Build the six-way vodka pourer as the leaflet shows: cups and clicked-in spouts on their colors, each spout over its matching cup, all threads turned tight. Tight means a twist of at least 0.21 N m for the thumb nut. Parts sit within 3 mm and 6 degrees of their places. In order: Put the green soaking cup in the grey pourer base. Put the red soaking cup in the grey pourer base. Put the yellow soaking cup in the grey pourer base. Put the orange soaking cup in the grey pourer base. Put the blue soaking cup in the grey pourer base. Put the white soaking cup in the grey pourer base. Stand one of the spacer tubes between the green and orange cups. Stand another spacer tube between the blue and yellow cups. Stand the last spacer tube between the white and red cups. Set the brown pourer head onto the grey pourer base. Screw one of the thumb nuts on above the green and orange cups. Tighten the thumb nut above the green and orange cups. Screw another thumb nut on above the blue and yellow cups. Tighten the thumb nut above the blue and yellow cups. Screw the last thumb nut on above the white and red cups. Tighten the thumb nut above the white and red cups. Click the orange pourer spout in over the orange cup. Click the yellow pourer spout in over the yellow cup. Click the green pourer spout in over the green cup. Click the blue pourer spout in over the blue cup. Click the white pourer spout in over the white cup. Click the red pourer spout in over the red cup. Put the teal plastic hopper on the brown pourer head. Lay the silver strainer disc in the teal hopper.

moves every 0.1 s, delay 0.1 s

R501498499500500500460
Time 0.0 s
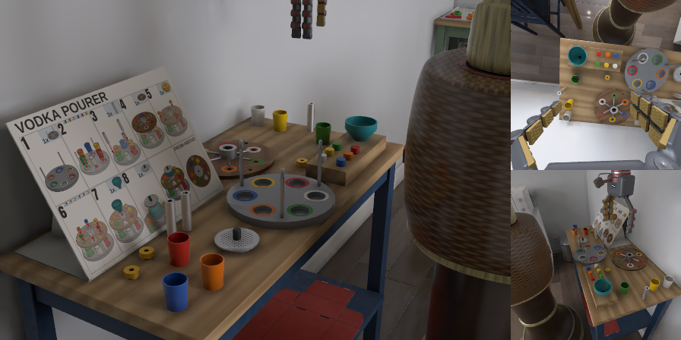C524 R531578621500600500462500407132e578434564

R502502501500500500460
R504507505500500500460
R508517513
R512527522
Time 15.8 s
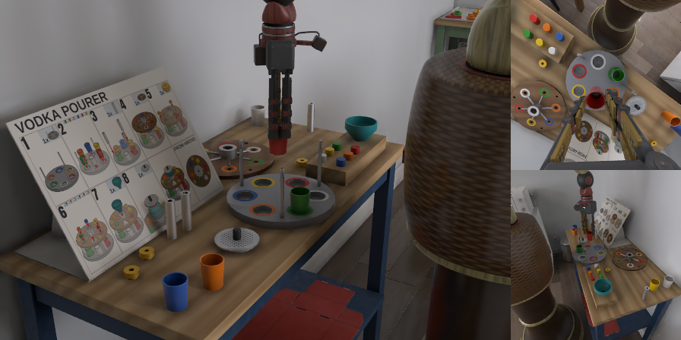C524 R511612560500600500510500401039e553447545

R524512530
R514523518
R505534507
R502542501500500500500
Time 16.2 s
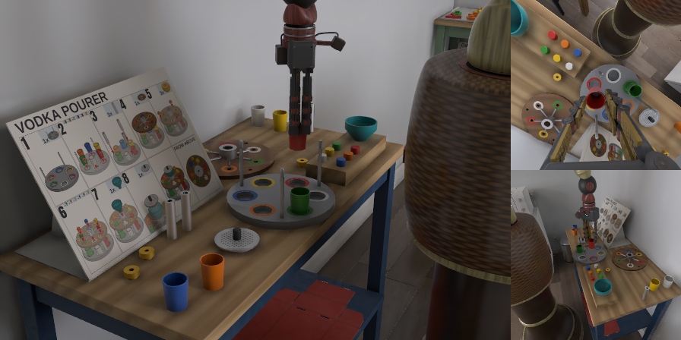C524 R521617572500600500510500401039e555450554

R501539499
R501528500
R501514500
R501504500
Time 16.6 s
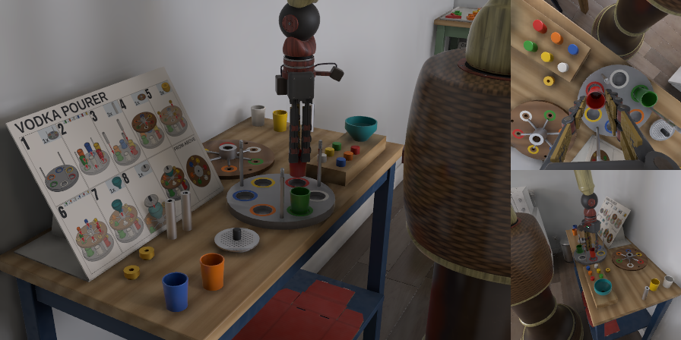C524 R521633573500600499510499401039e547462559

hold
hold
hold
R501504501
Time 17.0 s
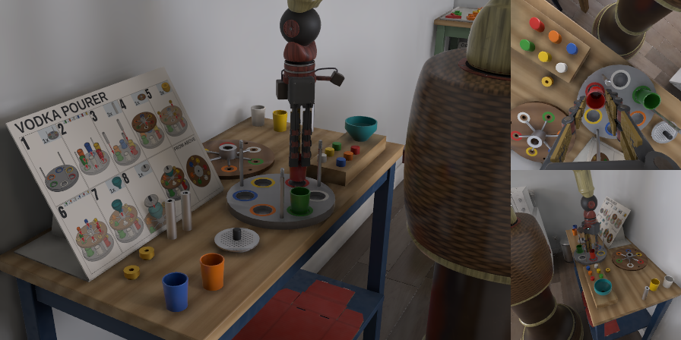C524 R521634573500600500510500401039e546464559

R500509502
R501511502
R500509501
R502505500
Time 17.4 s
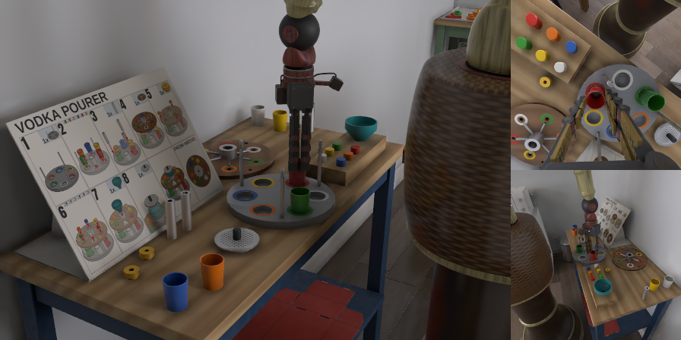C524 R521637573500600500510500401039e544467561

hold
hold
R501498500500500500515
hold
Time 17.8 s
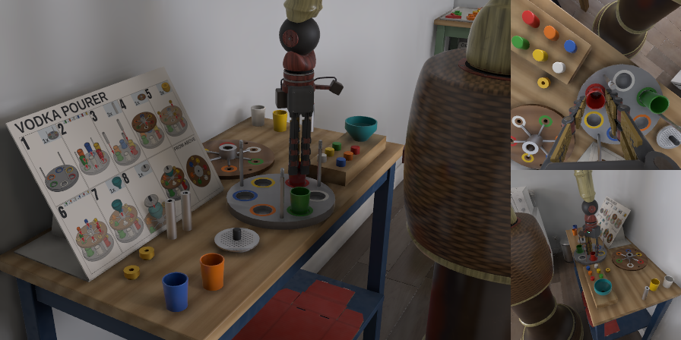C524 R521639573500600500510500401039e543468561

hold
R501498500
hold
R501497500
R501492500
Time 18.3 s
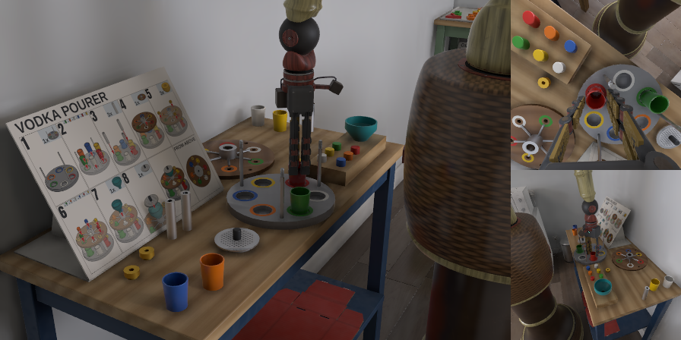C524 R521639573500600500510500401054e544468561

R501484500
R501469500
R501456500
R501450500
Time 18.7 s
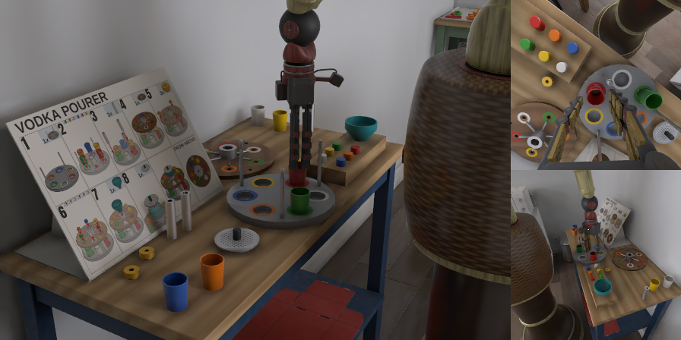C524 R521633573500600500510500401055e547463559

R501454502
R500466511500502500500
R498479524500503500500
R499491539500505499500
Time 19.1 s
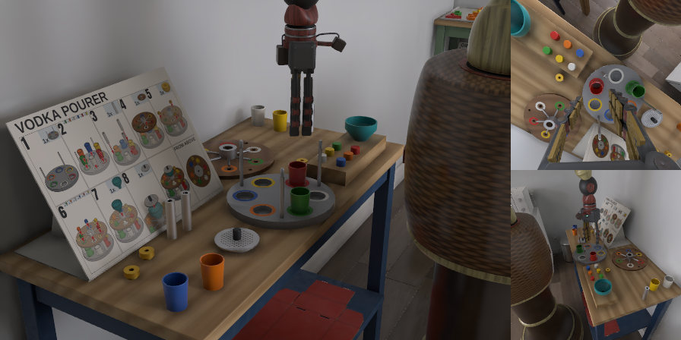C524 R521614576499600500508500400055e558448556

R498497551500506499500
R498501556500507500500
R498502556500507500500
R499504555501506500500
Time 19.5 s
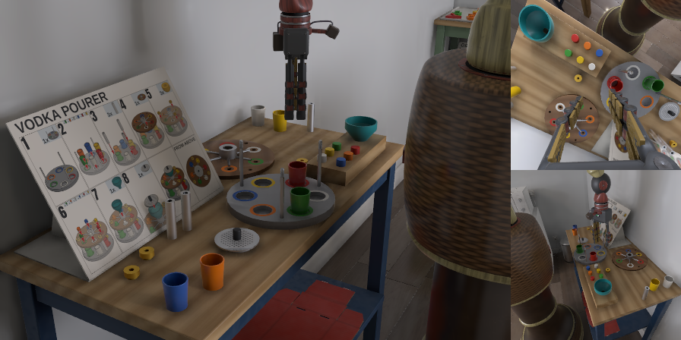C524 R519613594500600500501500400055e558451564

R499505554501506500500
R498507554501507500500
R498508554501507500500
R498509554501507500500
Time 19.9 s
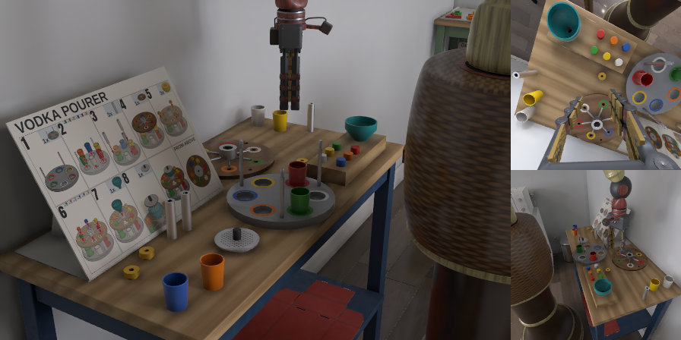C524 R518616619500600499490499400055e558460580

R498510553501507500500
R497511553502507500500
R498511552502506500500
R498512552501506500500
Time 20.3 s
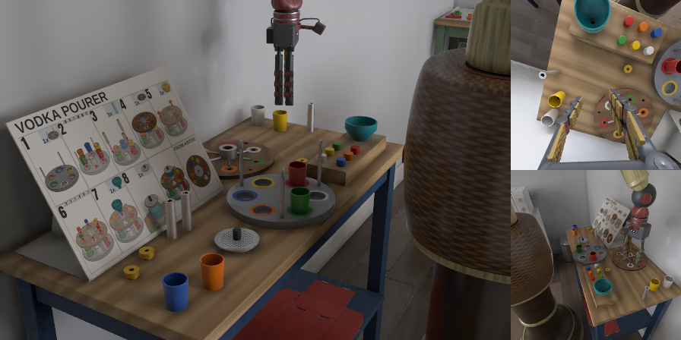C524 R517620639500600499482499402055e558468590

R498514551501507500500
R497517547501506501500
R497518541502506501500
R499516528
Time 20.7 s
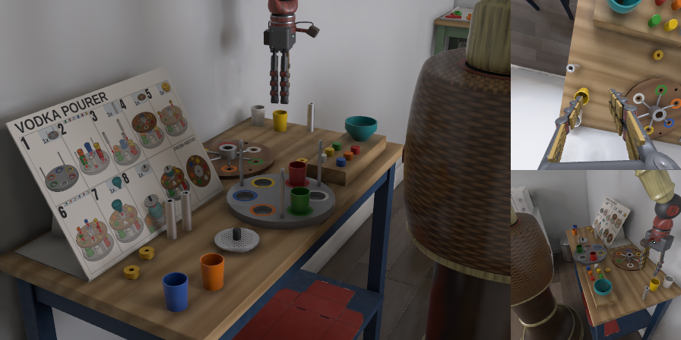C524 R516627661500600499473499404055e558481601

R500511514501503500500
R500505504
hold
hold
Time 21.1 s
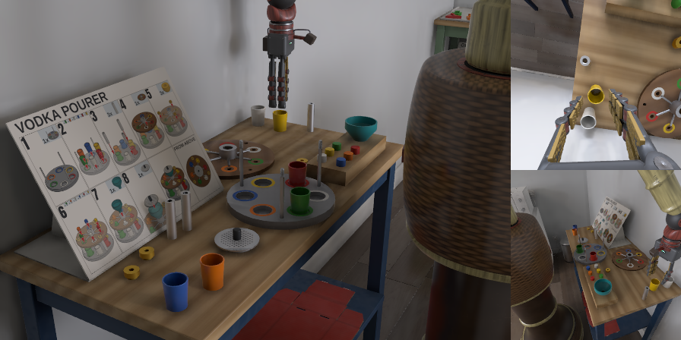C524 R516633669500600499469499405055e557490606

hold
hold
hold
R500498498
R500497497
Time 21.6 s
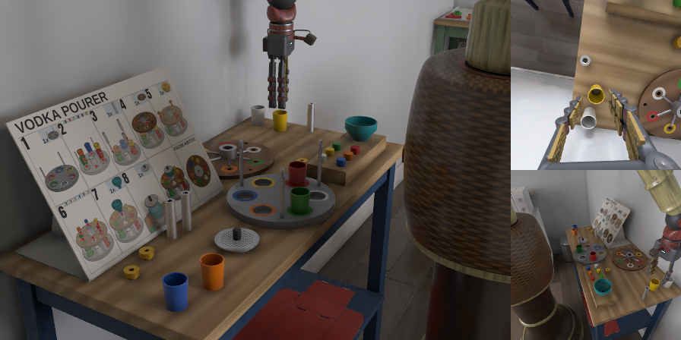C524 R516633669500600500469500405055e557490606

hold
hold
hold
R500502499
R500507499
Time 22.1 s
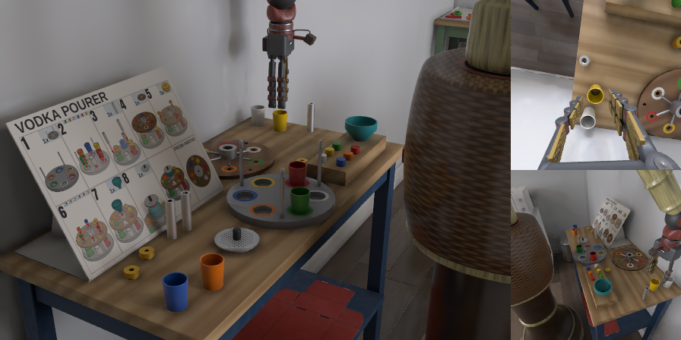C524 R515633669500600500469500405055e557489606

R500514498
R500516499501500500483
R500513499
R501508499
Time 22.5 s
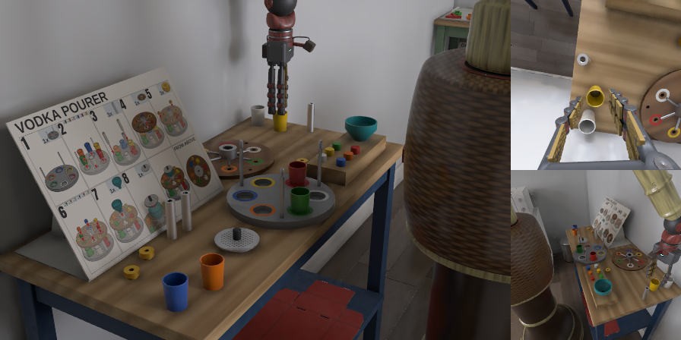C524 R515638669500600500469500405055e556494607

hold
hold
hold
R500498498
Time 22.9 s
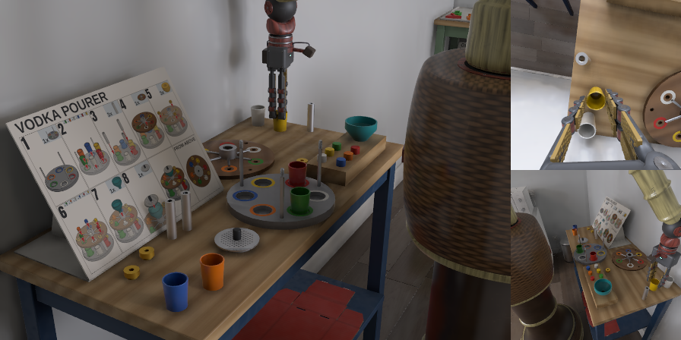C524 R515641669500600500469500405040e556496607

R500498498500500500497
hold
hold
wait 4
R500491498
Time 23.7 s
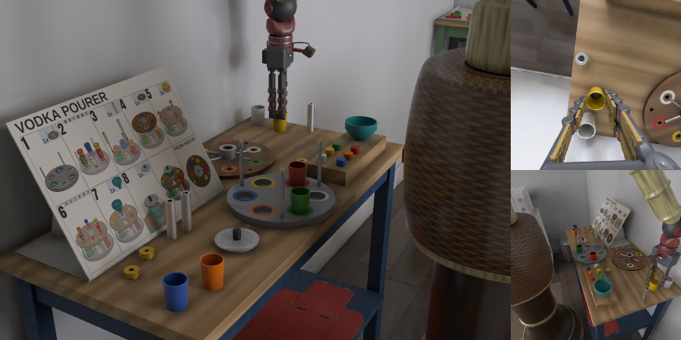C524 R515641669500600500469500405039e556496607

R500483495
R498476484
R497474469
R495475456
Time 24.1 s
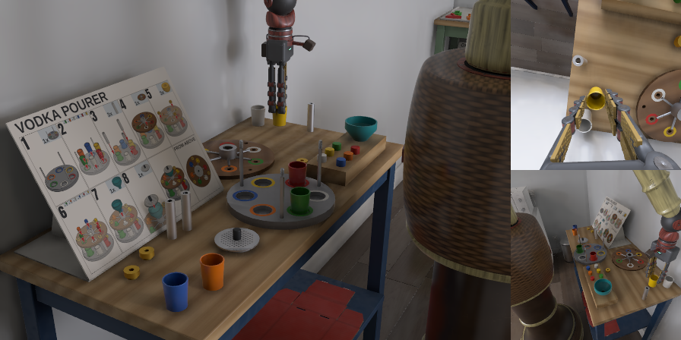C524 R515635665500600500469500405039e556490605

R494477450
R494479447
R494481447
R494483447
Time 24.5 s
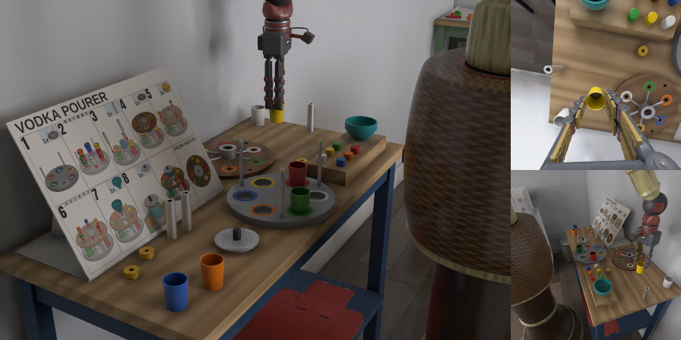C524 R512625642500600501469501405039e554473591

R493483447
R493484446
R493485445
R494486445
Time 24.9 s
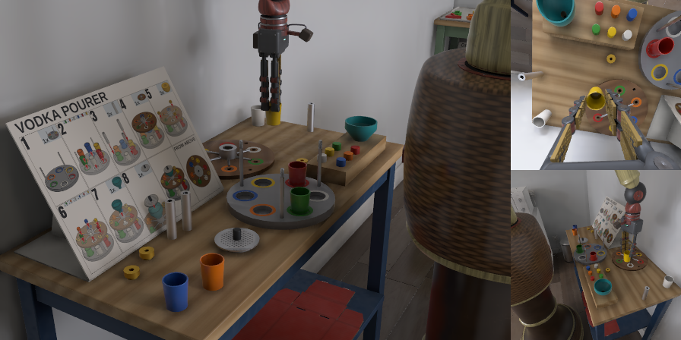C524 R509620623500600501469501405039e553465582

R493487446
R494488445
R493489445
R493490445
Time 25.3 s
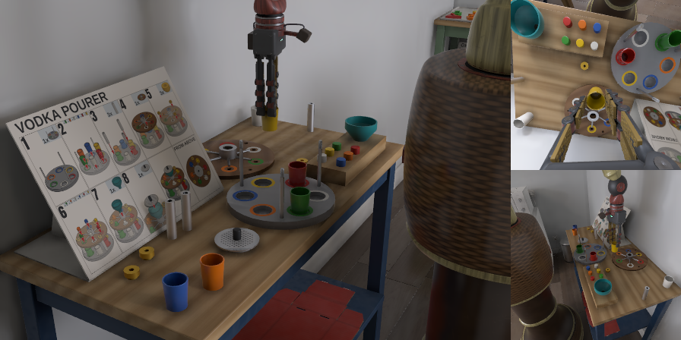C524 R506615598500600501469501405039e551456565

R494493446
R494497449
R494502456
R496513471
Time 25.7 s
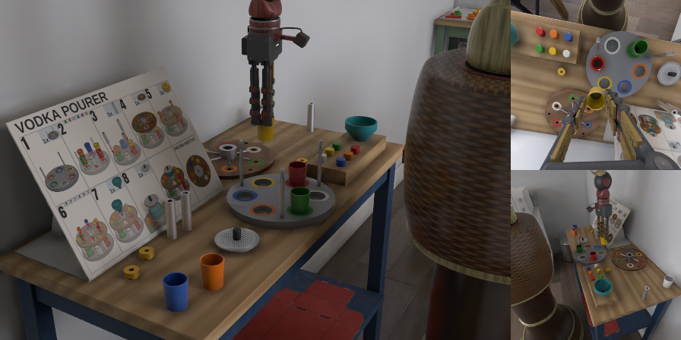C524 R503613579500600501469501405039e550453556

R499525486
R500537496
R501541500
R502533501
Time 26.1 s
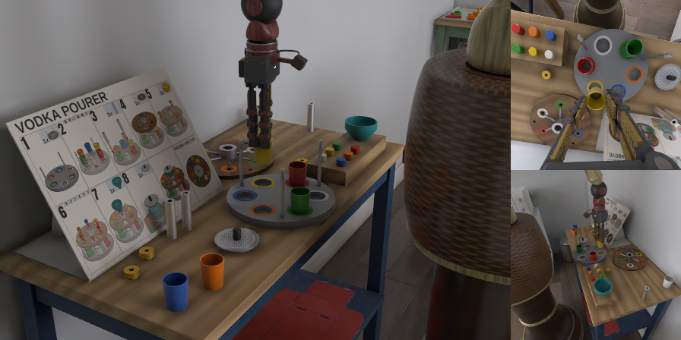C524 R502625573500600500469500405039e544459554

R502520501
R501507500
hold
R501499500
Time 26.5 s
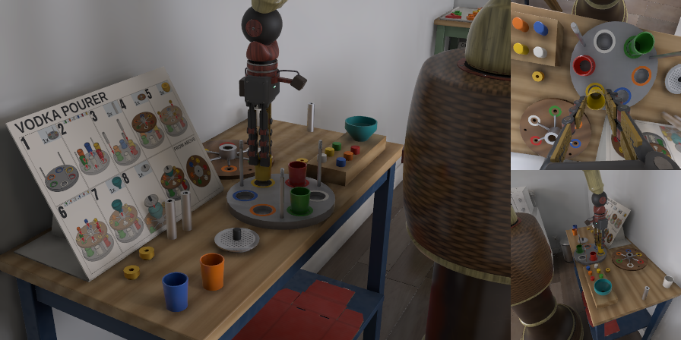C524 R502633573500600500469500405039e539467556

hold
hold
hold
R502498501
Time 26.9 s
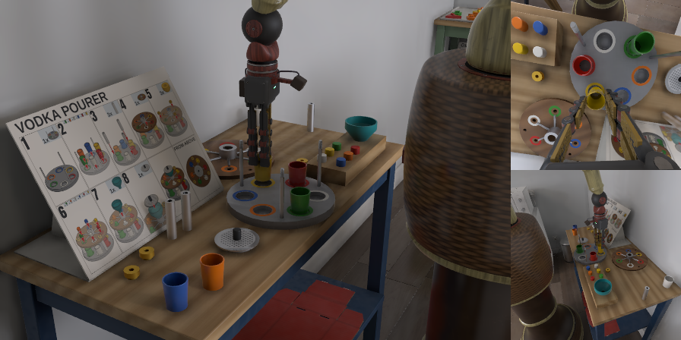C524 R502634573500600500469500405039e539467556

R502498502
hold
hold
hold
R501504500
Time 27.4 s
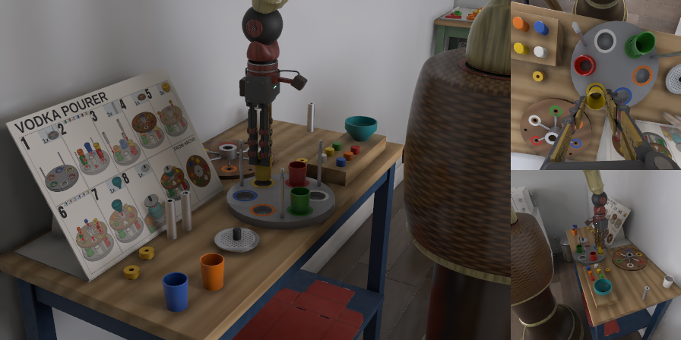C524 R502634573500600500469500405039e539467556

R501509500
R502511500
R501509501
R501505500
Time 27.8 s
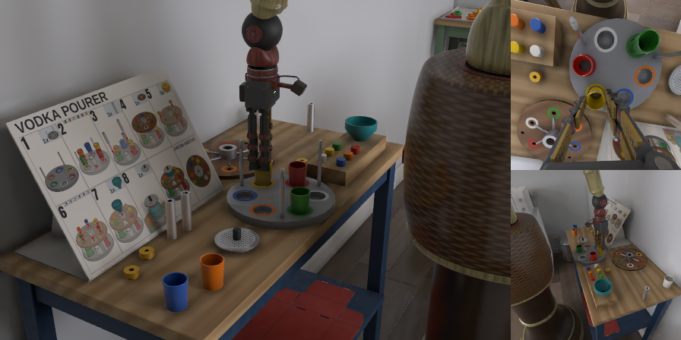C524 R502637573500600500469500405039e537470557

R501501500
hold
hold
R501498500500500500515
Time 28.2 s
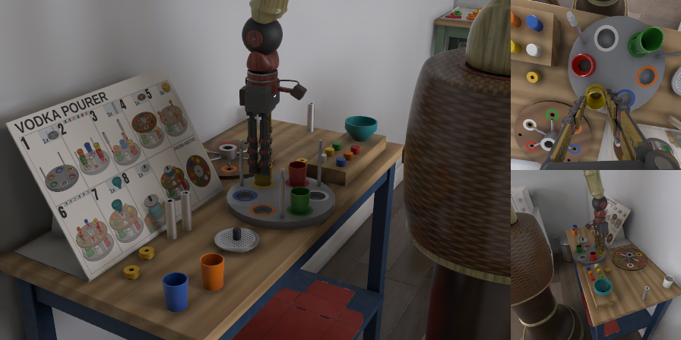C524 R502639573500600500469500405039e537471557

hold
hold
hold
hold
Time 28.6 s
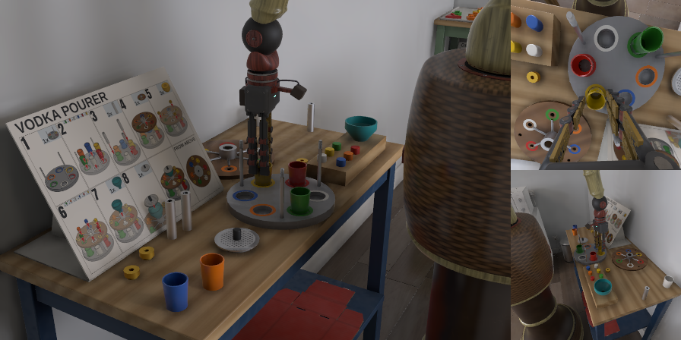C524 R502639573500600500469500405048e537471557

R502497501
R501491501
R501483500
R501469500
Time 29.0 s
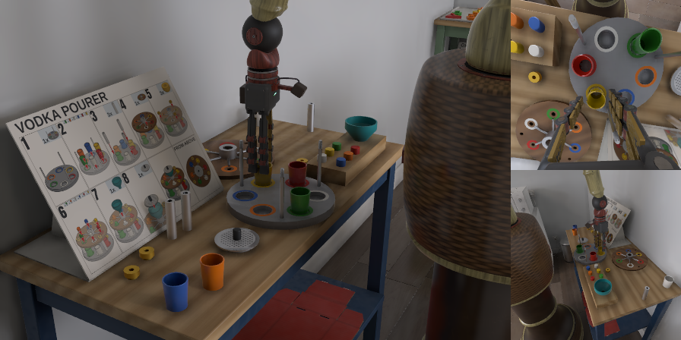C524 R502635574500600500469500405055e538469557

R502457500
R501450500
R501453498
R498466489500499500500
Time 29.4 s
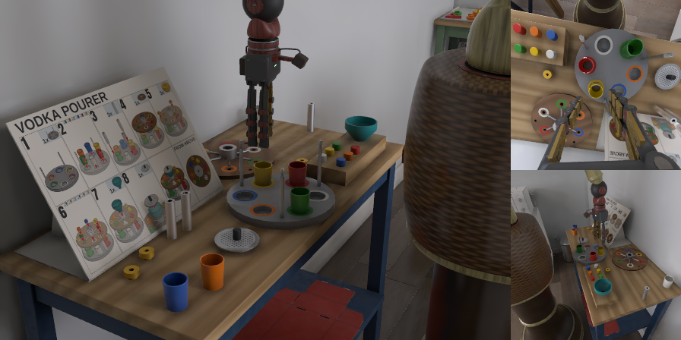C524 R502620573499600500469500405055e545458554

R494480477500498499500
R491491462500496499500
R488496451500495500500
R489500446499495500500
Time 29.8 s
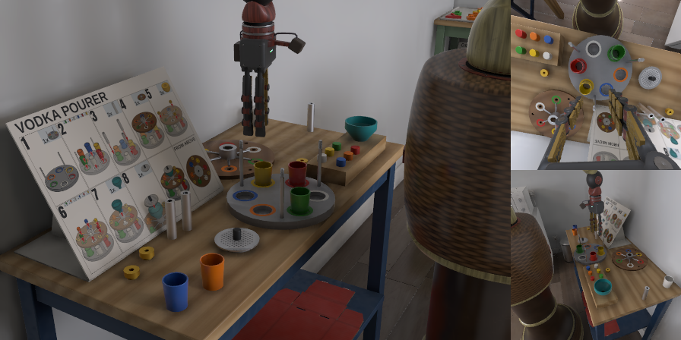C524 R499612562500600501472501404055e548451546

R489503446499496500500
R489505447499496500500
R488506447499496500500
R488507447499496501500
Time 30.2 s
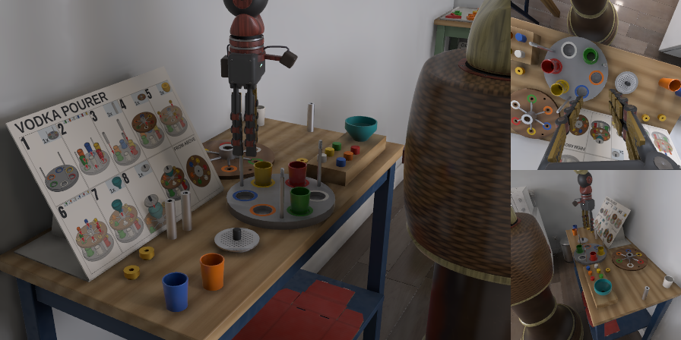C524 R494614539500600501478501402055e544452533

R488508447499495501500
R489509447499495500500
R489509447499496500500
R488511448499496501500
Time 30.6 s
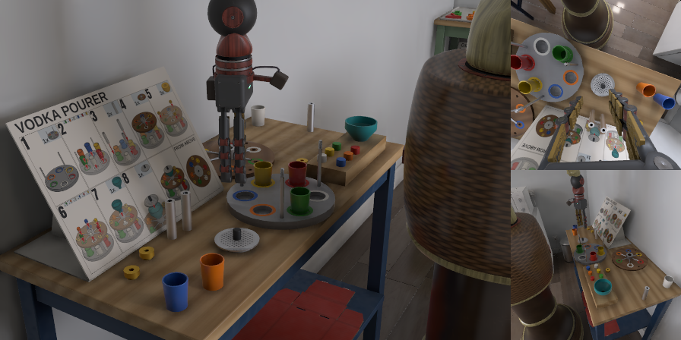C524 R489618517501600501485501401055e539456520

R488512448499495501500
R488513448498495500500
R488514449498496500500
R489517453499496501500
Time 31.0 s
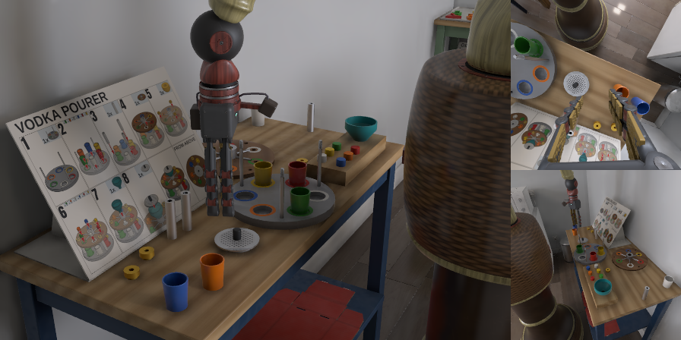C524 R483625493501600501492501400055e533464504

R491518458499496501500
R494516471499497501500
R497512485
R500506495
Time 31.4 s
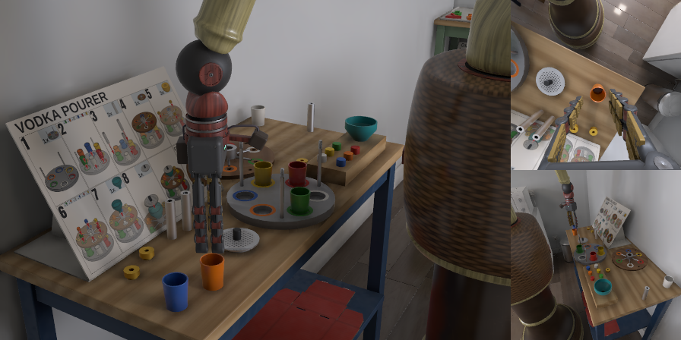C524 R480632480500600501496501400055e530471496

hold
hold
hold
R501503501
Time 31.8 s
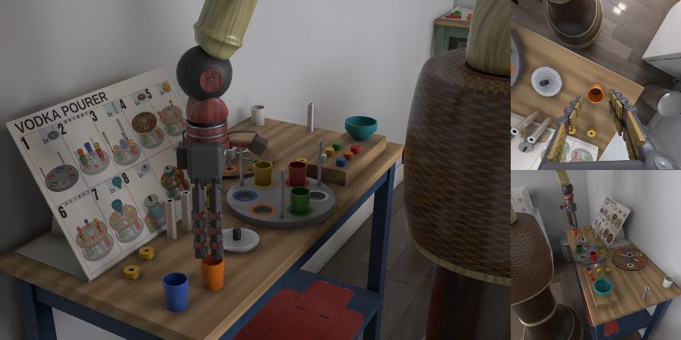C524 R480632479500600500496500400055e530471495

R500509501
R501515502
R501517501500500500483
R502514501
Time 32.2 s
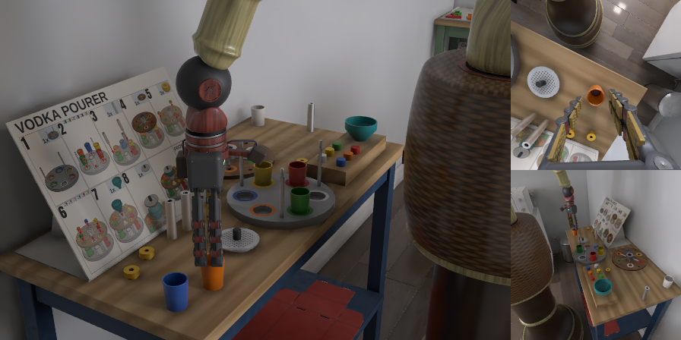C524 R480637480500600500496500400055e528475495

R501508500
hold
R502499501
hold
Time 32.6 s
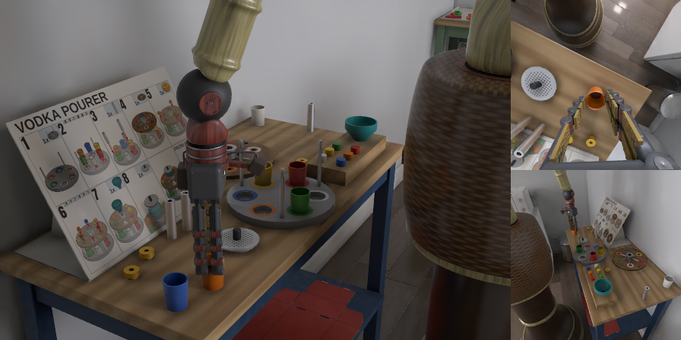C524 R480641480500600500496500400040e527478494

hold
hold
R501491501500500500497
R502482504
R506473515
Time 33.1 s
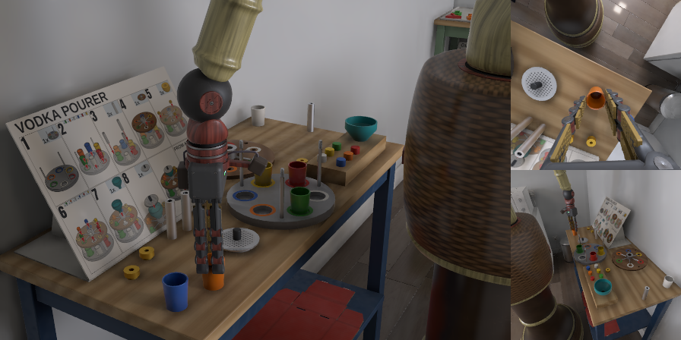C524 R480640480500600500496500400040e527478495

R513469529500501500500
R517468541
R518470547500502500500
R519473549
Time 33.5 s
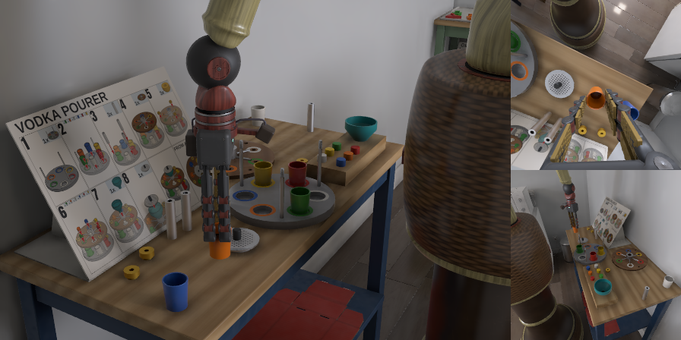C524 R483629490499600500495500400040e532466502

R519476549500502499500
R520478550
R520480551501502499500
R520482553
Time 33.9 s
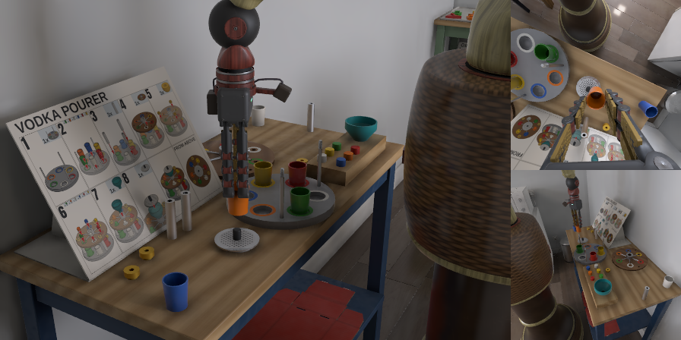C524 R491619510500600499493499400040e539456516

R520484553501502500500
R520489550
R518497544
R512511530501501499500
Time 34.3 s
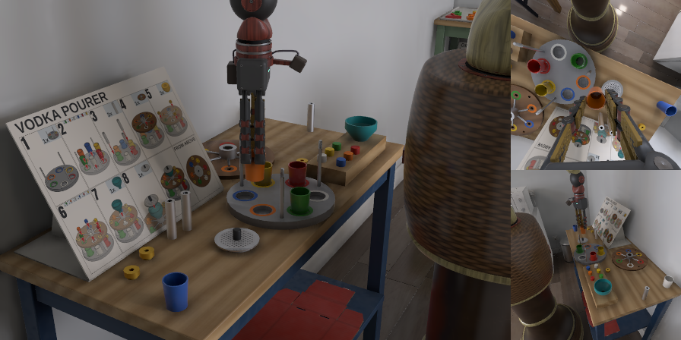C524 R499613532499600499490499400040e546450528

R506524516e480519511
R502537506e471530507
R501543502e469534506
R503537500
